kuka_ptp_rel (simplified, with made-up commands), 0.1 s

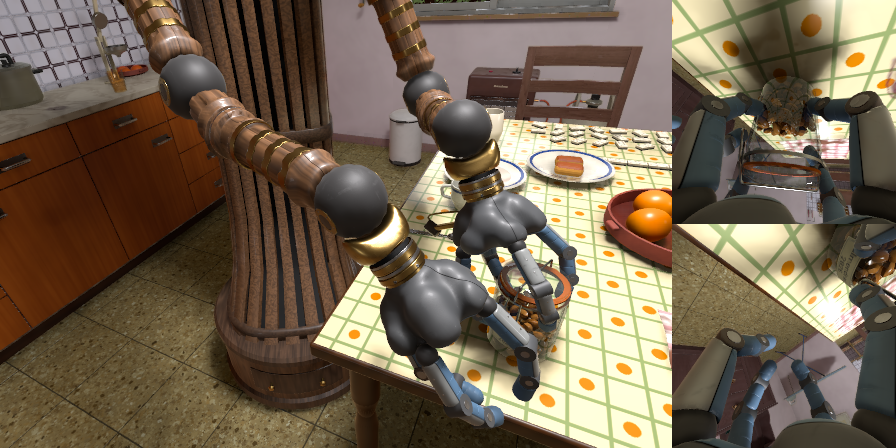R joints -32 42 -7 45 21 -48 -30, 801 331 91, 38 54 -75, 36 67 66, 40, tips 0 -30 179, 119 0 173, 0 30 179, -30 0 179. L joints -93 -23 89 106 1 -82 10, 656 438 75, 41 30 -86, -91 6 -42, 99, tips 0 57 177, 52 0 178, -2 -62 179, -58 0 179. Torso joints 443. Camera 1063 155 517, -84 1 -55, 6 100 -7

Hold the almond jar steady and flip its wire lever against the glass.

R: PTP_REL {A1 -0.01, A2 -0.14, A3 -0.03, A4 0.19, A5 -0.03, A6 -0.03, A7 0.07}
R: GRIP(39.6)
L: PTP_REL {A1 -0.05, A2 0.01, A3 0.04, A4 -0.01, A5 -0.01, A6 -0.01, A7 -0.01}
L: GRIP(84.1)
